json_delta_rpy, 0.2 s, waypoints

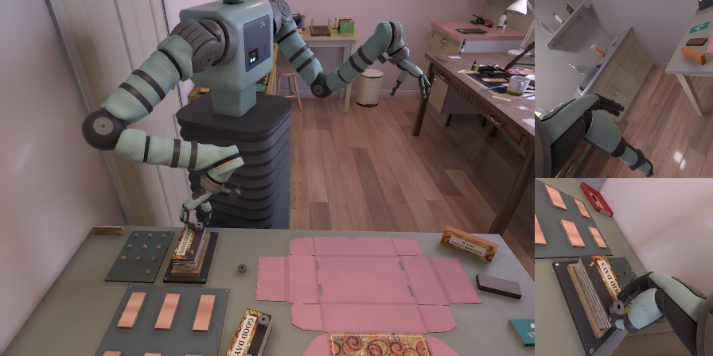R 68 -426 904, -1 1 -100, -74 -67 0, 23, tips 13 23 104, 20 59 105, 5 58 105. L 525 184 1116, 0 0 -100, -100 0 0, 81, tips 13 10 103, 18 -89 104, 3 -90 105. Base. Camera 525 -971 1519, -34 75 -57, 92 40 -3

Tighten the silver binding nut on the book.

{"right": {"position": {"x": 0.6, "y": -0.4, "z": -2.7}, "rotation": {"roll": -0.1, "pitch": -0.1, "yaw": -0.1}, "grip": 0.20, "thumb": {"thumb_x": 0.0, "thumb_y": 2.0, "thumb_z": 0.0}, "index": {"index_x": 0.0, "index_y": -8.1, "index_z": 0.0}, "middle": {"middle_x": 0.0, "middle_y": -4.0, "middle_z": 0.0}}, "left": {"position": {"x": 0.4, "y": -0.1, "z": -0.1}}, "base": {"forward": 0.0, "left": 0.1, "turn_left": 0.0}}
